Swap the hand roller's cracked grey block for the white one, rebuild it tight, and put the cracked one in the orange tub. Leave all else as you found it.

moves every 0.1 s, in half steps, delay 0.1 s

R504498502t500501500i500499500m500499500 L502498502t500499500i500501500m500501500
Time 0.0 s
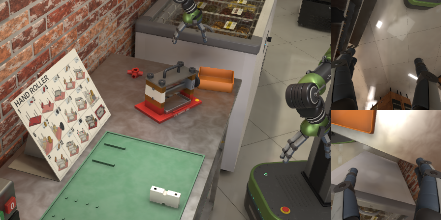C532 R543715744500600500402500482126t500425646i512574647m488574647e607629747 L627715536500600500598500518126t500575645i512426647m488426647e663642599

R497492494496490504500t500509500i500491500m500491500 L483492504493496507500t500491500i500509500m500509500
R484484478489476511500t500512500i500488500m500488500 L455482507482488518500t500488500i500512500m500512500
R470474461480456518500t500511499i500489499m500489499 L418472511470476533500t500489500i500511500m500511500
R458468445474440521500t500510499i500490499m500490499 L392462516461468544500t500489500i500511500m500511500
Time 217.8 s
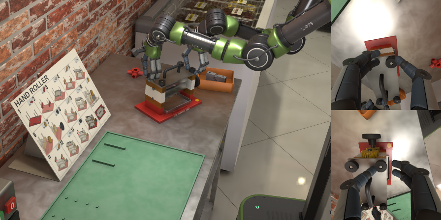C532 R543709662499600500575500434034t500470647i512521647m488521646e638676677 L499709642498600500451499587034t500530647i512479647m488479647e592656597

Rt500508498 Lt500490498
R497498507t500502500
Lt500499500
Rt500498501 Lt500502501
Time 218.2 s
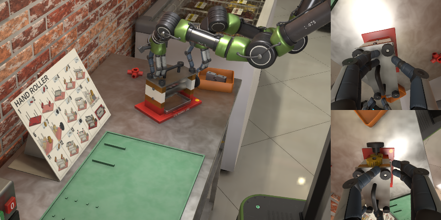C532 R546709667500600500575500434025t500479645i512521647m488521646e639676678 L504709648499600499452500588024t500520645i512479646m488479647e592656599

hold
hold
Lt500501500
R506496501
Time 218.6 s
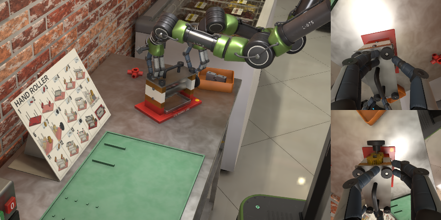C532 R544710667500600500575500434027t500477646i512521647m488522647e638676678 L503710648500600500452500588026t500522646i512479646m488479647e592655599

R504498501 L504496501
hold
L500498500
hold
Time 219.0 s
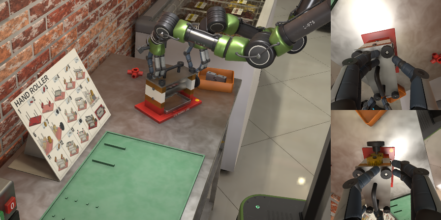C532 R545709667500600500575500434027t500477646i512521647m488522647e638676678 L503709648500600500452500588027t500522646i512479646m488479647e592655599

hold
hold
R494498489500452500500t500499500i500501500m500501500 L492498491500452500500t500501500i500499500m500498500
R486498480500412500500t500505500i500495500m500496500 L481498487500412500500t500496500i500504500m500504500
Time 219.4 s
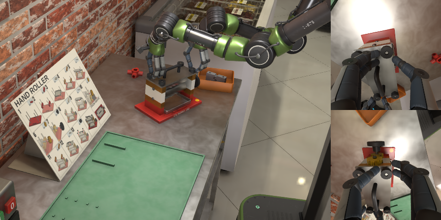C532 R545709667500600500575500434027t500477646i512521647m488522647e638676678 L503709648500600500452500588027t500522646i512479646m488479647e592655599

R484498481500410502500m500495500 L479498488500410502500t500495500m500505500
R490496488500438502500t500506500i500495500m500495500 L484496493500440502500t500499500i500505500
Rt500503499i500499500m500499500 Li500505500m500504500
R500498492t500510496i500495498m500494498 L499498494t500493498i500504499m500504499
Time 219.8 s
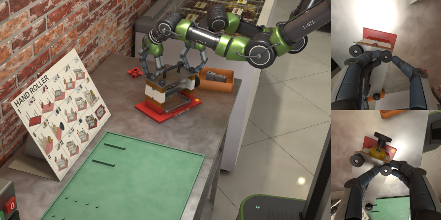C532 R542709665500600500595500469021t500479647i512517647m488519647e640677679 L500709647500600500422501562022t500522646i512482647m488483647e593656600

Rt500517492i500489495m500487495 Lt500485494i500509496m500509496
Rt500522490i500485494m500483493 Lt500483494i500510496m500510496
Ri500489495m500483493 Lt500482493i500511496m500511496
R505498495500508500500i500489496m500482493 L503498495500506500500t500481492i500513495m500512495
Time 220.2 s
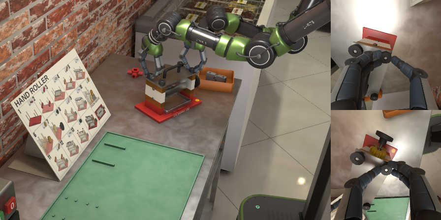C532 R542710665500600500596500472016t500482645i512512645m488518646e640677679 L500710647500600500420500560019t500519645i512483646m488485646e594656601

R505498495500544500500 L503498495500542500500t500480491i500515494m500514494
R505498495500584500500 L505498495500582500500
R505498495500618500500 L505498495500618500500
R505498495500636502500 L503496495502636500500m500512496
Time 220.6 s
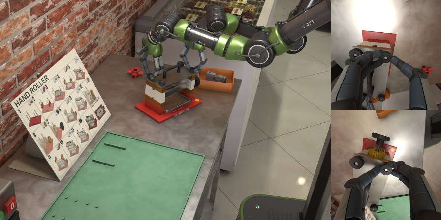C532 R542710665501600500587499451016t500482645i512511645m488518646e639677678 L500710647501600499435501576016t500518644i512483646m488487645e592655600

R505498495502644502500 L501496494502644500500i500516494m500509497
R503496495502640502500 L501496496504640499500
R501496496504606501500i500494498m500482493 L501494496504606501500i500518493m500507497
R497496496504566501500 L497494496506564501500t500481492i500520492m500505498
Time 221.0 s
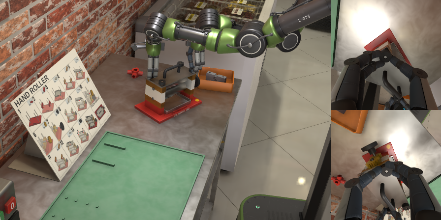C532 R543710665500600499534499406012t500483644i512506643m488519646e631674674 L501710647500600497501503600013t500517644i512481646m488492644e583647600

Ri500499500m500479492 Li500522491m500502499
R495496497
hold
hold
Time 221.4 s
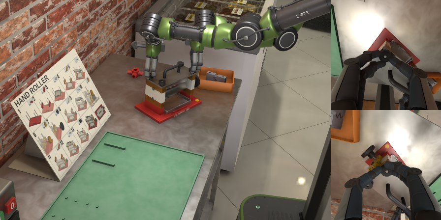C532 R544710665500600500516500401012t500483644i512505643m488519646e627672673 L502710647500600499519501598012t500516644i512481646m488494643e579641601

R500500498500500500500 L502500498500500500500t500483493m500499500
hold
Ri500501500m500478491
hold
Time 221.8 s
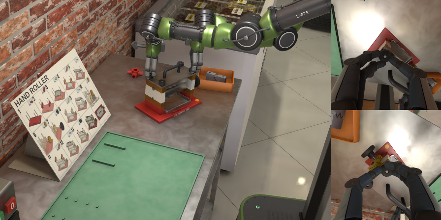C532 R544710665501600500517500402012t500484644i512506643m488519647e627672673 L502710647500600499518501598012t500516643i512480646m488493643e579641601

Rt500515494m500481493 L500498498t500486495i500520492
R498498498500504502500t500506498m500492498 L497496496t500494498i500509497
R495496497500506502500t500499500m500501500 L493494497502504502500t500501500i500499500
Rt500498500i500502500m500502500 L493492497t500502500i500498500m500498500
Rt500497500i500504501m500503500 L493494497502504502500t500503500i500497500m500496500
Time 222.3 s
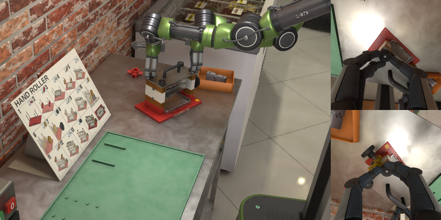C532 R544710665501600500517499401014t500482644i512506643m488521647e627672673 L502710647501600499519501598014t500517644i512479647m488493643e579641601

R495496497t500497500i500505501m500503500 Lt500503500i500497500m500495501
Rt500491501i500519503m500508500 Lt500509501i500493500m500482502
Ri500525504m500505500 Li500496500m500477503
R495496497i500528504 L495494497m500474503
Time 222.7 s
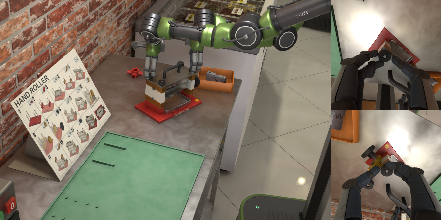C532 R543709665501600500516500401027t500476645i512513644m488526647e626672673 L501710647500600499520500598027t500524645i512474647m488486644e578640601

Ri500514501 Lt500503501m500486502
Ri500501500 Lm500498501
Rt500499500i500496500 Lm500504500
R504496501 L506494501
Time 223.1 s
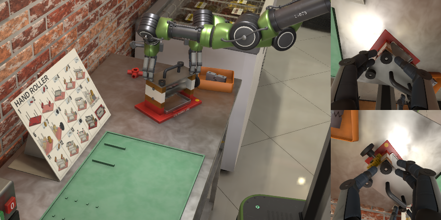C532 R542709664500600500515500401040t500472645i512531646m488528647e626672673 L500709646500600500520500598040t500528646i512473647m488469647e578640601

R502486500 L506486501m500503500
R504472499i500499500 L504470499
R528458509502500508500i500499500 L513442495
R563450521503500514500 L528416488
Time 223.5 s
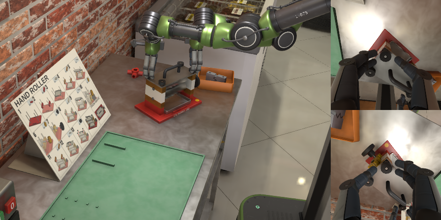C532 R543707665500600500515500401039t500472645i512528646m488528647e626671673 L501707647500600500520500598039t500528646i512473647m488472646e578641601

R598448532502500522500 L559410479
R620448540503500528500 L591420466
R626446543504500530500 L616440457
R626442543504500532500 L627456453
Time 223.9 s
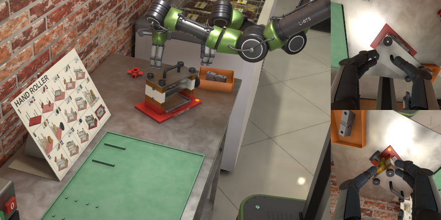C532 R556700669488599501515503401039t500471645i512528646m488528647e638676676 L509695643499600500520500598039t500528646i512473647m488473647e585649598

R611440538504500530500 L631464450
R592444531503500526500 L631470449
R561458521503500518500 L619472453
R535474512 L604478460
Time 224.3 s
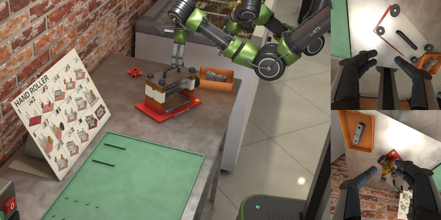C532 R572691675473596503514507401039t500471645i512528646m488528647e658680683 L528689636499600500520500598039t500528646i512473647m488473647e599663593

R515488505 L572484472
L544492483
L519496492
hold
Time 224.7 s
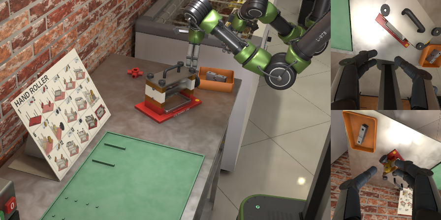C532 R574689676470595504514508401039t500471645i512528646m488528647e663680684 L539687632499600500520500598039t500528646i512473647m488473647e609669589

hold
hold
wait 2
R502500498 L502500500
R500502498 L500502498
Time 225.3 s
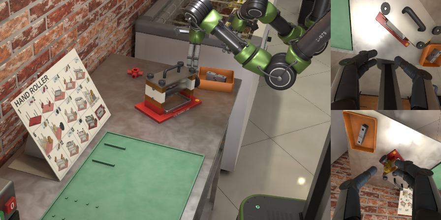C532 R574689676471596504514508401039t500471645i512528646m488528647e663680684 L539687632500600500520500598039t500528646i512473647m488473647e609669589

hold
R500500498
hold
hold
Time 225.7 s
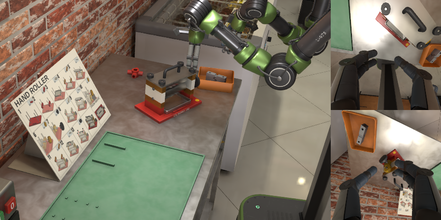C532 R574689676471596504514508401039t500471645i512528646m488528647e663680684 L539687632500600500520500598039t500528646i512473647m488473647e609669589

hold
hold
hold
hold
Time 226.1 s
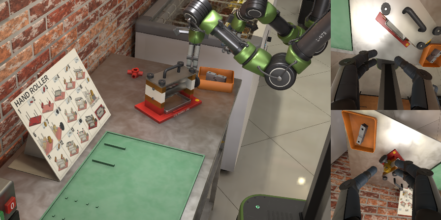C532 R574689676471596504514508401039t500471645i512528646m488528647e662680684 L539687632500600500520500598039t500528646i512473647m488473647e609669589

hold
hold
hold
hold
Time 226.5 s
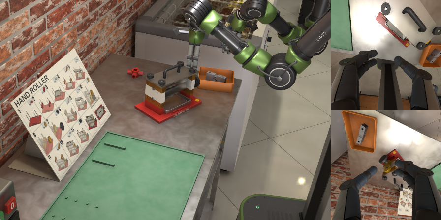C532 R574689676471596504514508401039t500471645i512528646m488528647e662680684 L539687632500600500520500598039t500528646i512473647m488473647e609669589

done
